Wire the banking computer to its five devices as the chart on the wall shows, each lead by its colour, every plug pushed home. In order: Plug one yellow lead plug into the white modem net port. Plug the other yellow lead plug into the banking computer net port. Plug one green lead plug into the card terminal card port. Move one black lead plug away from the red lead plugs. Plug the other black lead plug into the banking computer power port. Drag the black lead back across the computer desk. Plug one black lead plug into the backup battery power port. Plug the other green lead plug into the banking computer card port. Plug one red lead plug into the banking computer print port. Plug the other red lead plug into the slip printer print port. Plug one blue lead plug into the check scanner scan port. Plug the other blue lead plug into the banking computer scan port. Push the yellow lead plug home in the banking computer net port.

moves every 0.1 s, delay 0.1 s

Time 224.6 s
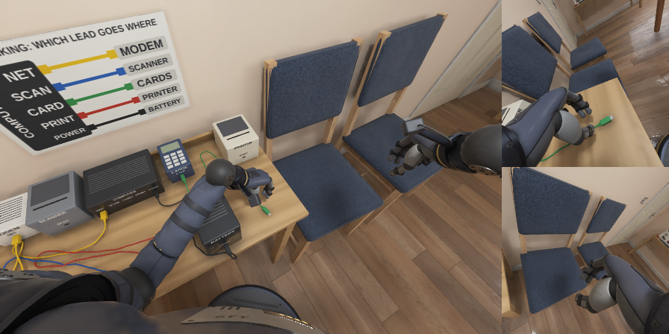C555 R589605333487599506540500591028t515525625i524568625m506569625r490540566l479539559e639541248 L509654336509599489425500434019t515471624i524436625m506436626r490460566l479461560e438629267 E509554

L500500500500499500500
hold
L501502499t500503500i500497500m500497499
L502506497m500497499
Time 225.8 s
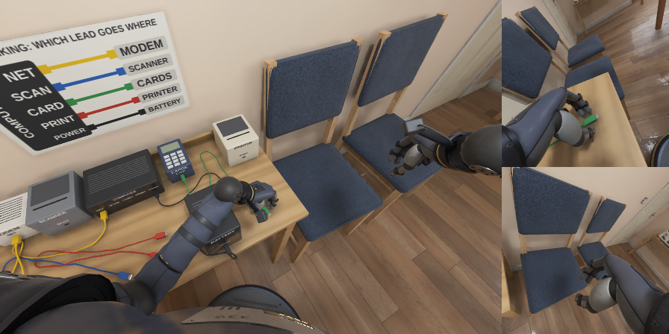C555 R589605333487599506540500591028t515525625i524568625m506569625r490540566l479539559e639541248 L513665331509599489426500433025t515473624i524433625m506433625r490460566l479461560e440630261 E509554

L499500499500499500500
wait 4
L500501501
hold
hold
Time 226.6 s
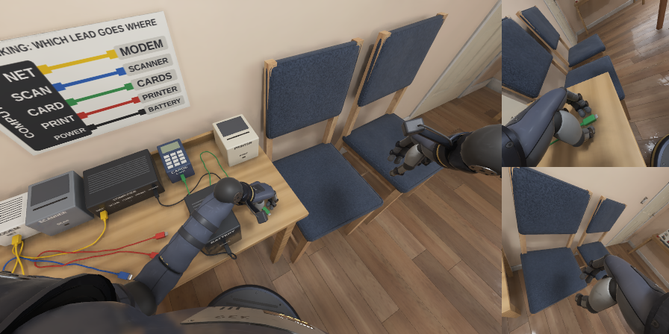C555 R589605333487599506540500591028t515525625i524568625m506569625r490540566l479539559e639541248 L513666331509599490426500432025t515473624i524433625m506434625r490460566l479461560e440630260 E509554

L498500501t500498500i500502500m500501500
L498500501500501500500t500495500i500504500m500504500
hold
Lt500496500i500504500m500504500
Lt500497500i500504500m500504500
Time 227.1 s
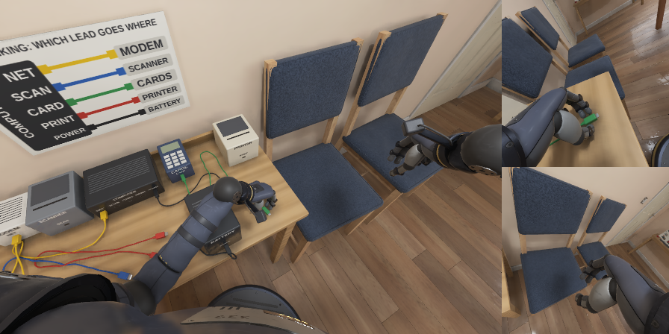C555 R589605333487599506540500591028t515525625i524568625m506569625r490540566l479539559e639541248 L512666331509599490426500433019t515471624i524436625m506436625r490460566l479461560e440630260 E509554

Lt500497500i500504500m500504500
Lt500497500i500504500m500504500
L500499500t500496500i500505500m500504500
L500496500t501491497i499504498m500503498r500500499l500500499
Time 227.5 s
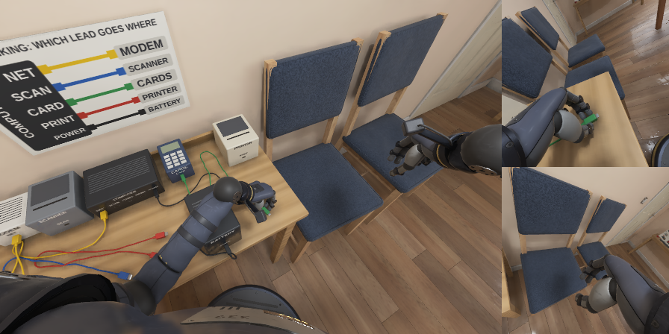C555 R589605333487599506540500591028t515525625i524568625m506569625r490540566l479539559e639541248 L512666331509599490426500433011t515467624i524440625m506441625r490460566l479461560e440630261 E509554

L500492500t502480492i498508496m500508495r500500497l500500497
L498484501500503500500t504472488i497511495m499511494l501500497
L496477504500507500500i497512495m499512494r500500497
L492471508500514500500i497514495m499513494r500500497l501499498
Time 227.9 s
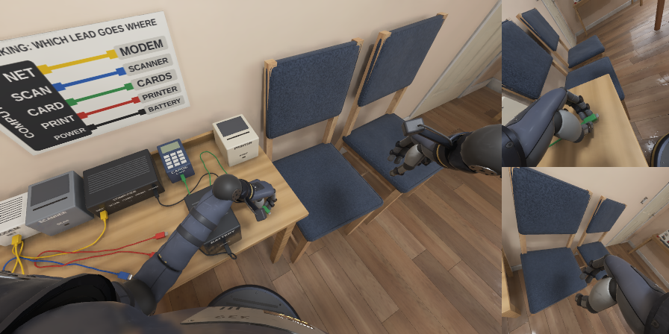C555 R589605333487599506540500591028t515525625i524568625m506569625r490540566l479539559e639541248 L512662331509599489425500434007t515464623i524441625m507442624r490460563l479461557e439630262 E509554

L488469512500520500500t503475489l501500498
L485469515500524500500r500500497l500500498
L483470516499527500500r500500497l500500498
L482470516499529500500
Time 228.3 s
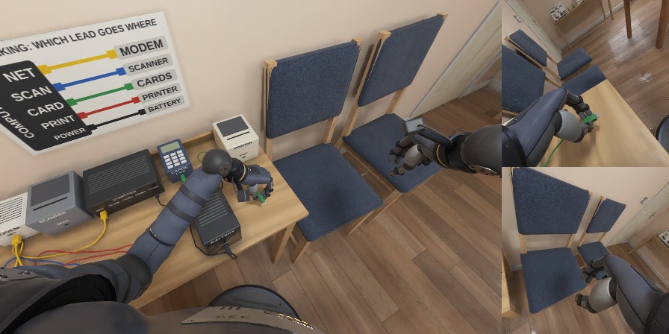C555 R589605333487599506540500591028t515525625i524568625m506569625r490540566l479539559e639541248 L508650335507599488412500453007t515464624i523442625m507442624r490460561l479460555e435626276 E509554

L481472515500529500500r500499498l500499498
L477476513500529500500
L472481511499529500500
L468487508499529500500r500499499l500499498e484475528
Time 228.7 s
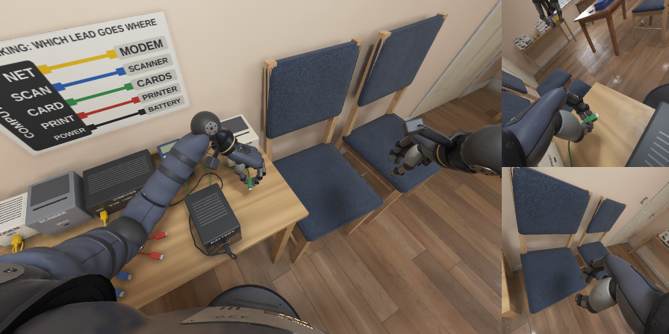C555 R589605333487599506540500591028t515525625i524568625m506569625r490540566l479539559e639541248 L498637342500599487400500500007t515464623i523442625m507442624r490460558l479459553e430617293 E509554

L466490507499529500500e475470527
L464491507500528500500e471465526
L464492505500528500500r499499499e473464523
L464494502499527500500e477467518
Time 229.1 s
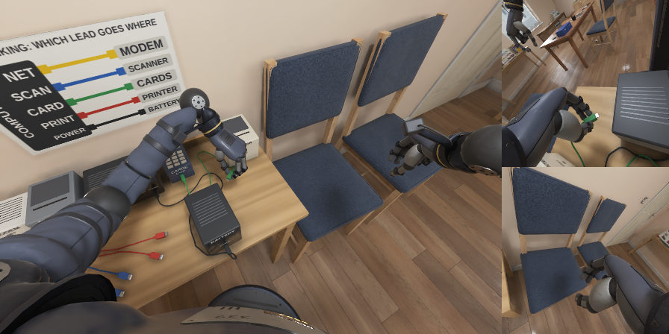C555 R589605333487599506540500591028t515525625i524568625m506569625r490540566l479539559e639541248 L485632345495599487408500539007t515464623i523442625m507442624r490459557l478459551e420604305 E509554

L464496499499526500500e479471512
L465498493500524500500e478475506
L466500488500522500500e476478501
L466502485500522500500e476479499
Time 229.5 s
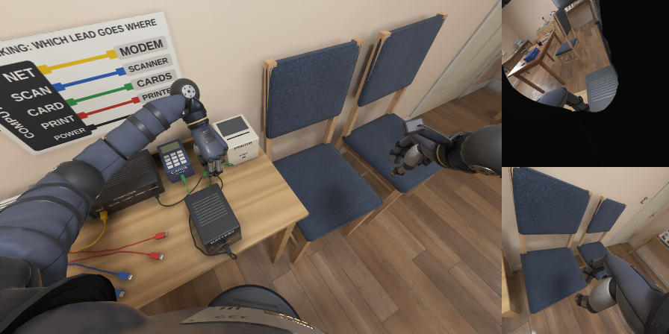C555 R589605333487599506540500591028t515525625i524568625m506569625r490540566l479539559e639541248 L469630345490599490431500572007t515464623i523442625m507442624r490458556l478458551e410591311 E509554

L466502484500521500500e476478497
L466502484499520501500e477478495
L466502484499521501500e478478495
L467504483500522500500e479478494
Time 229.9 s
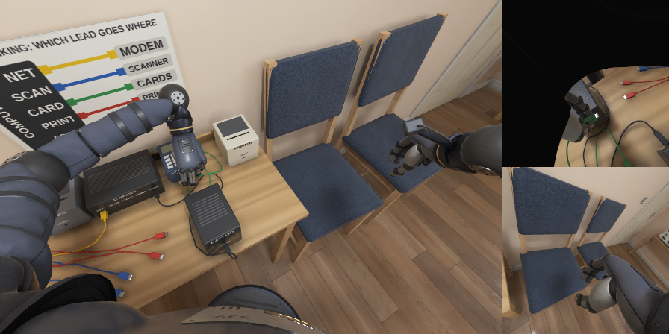C555 R589605333487599506540500591028t515525625i524568625m506569625r490540566l479539559e639541248 L452631338487599495462500592007t515464623i523441625m507442624r490458556l478458551e399582309 E509554

L468505483500523500500e481479493
L470509484500525500500e485478495
L472513484499527500500e488478497
L474515484499528500500e490481497
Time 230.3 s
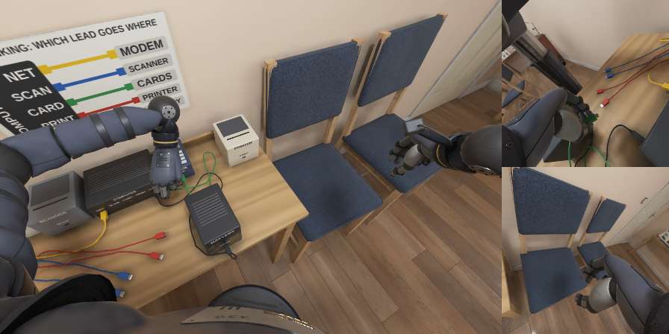C555 R589605333487599506540500591028t515525625i524568625m506569625r490540566l479539559e639541248 L438634331486599500497499600007t515464623i523441625m507442624r490458556l478458551e391572306 E509554

L475517484500530500500e490489494
L475517483500531500500
L475517483500530500500
L474517483500530501500t502475489i498513495r500499500
